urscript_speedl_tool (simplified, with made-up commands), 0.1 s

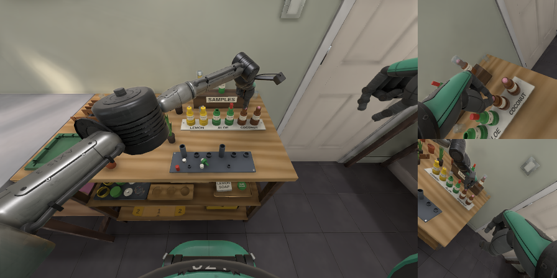R 370 192 260, 0 100 0, -18 0 98, 10, tips 15 29 125, 15 65 125, 6 43 74, -10 40 66, -21 39 59. L 161 354 514, 2 100 1, -37 2 -93, 0, tips 14 -39 124, 17 -50 125, 6 -43 68, -10 -42 60, -21 -40 55. Base. Head 0 42. Camera 465, 0 75 67, 100 0 0

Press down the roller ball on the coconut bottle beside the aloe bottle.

right: speedl(in_tool([0.000, 0.000, 0.000, 0.00, 0.00, 0.00]), a=5)
right: rq_move(228)
right: set_thumb([0.000, 0.000, 0.000])
right: set_index([0.000, 0.000, 0.000])
right: set_middle([0.000, 0.000, 0.000])
right: set_ring([0.000, 0.000, 0.000])
right: set_little([0.000, 0.000, 0.000])
left: speedl(in_tool([0.000, 0.000, -0.060, 0.00, 0.00, 0.00]), a=5)
left: rq_move(255)
left: set_thumb([0.000, 0.000, 0.000])
left: set_index([0.000, 0.000, 0.000])
left: set_middle([0.000, 0.000, 0.000])
left: set_ring([0.000, 0.000, 0.000])
left: set_little([0.000, 0.000, 0.000])
set_base([0.000, 0.000, 0.00])
set_head([0.00, 0.00])
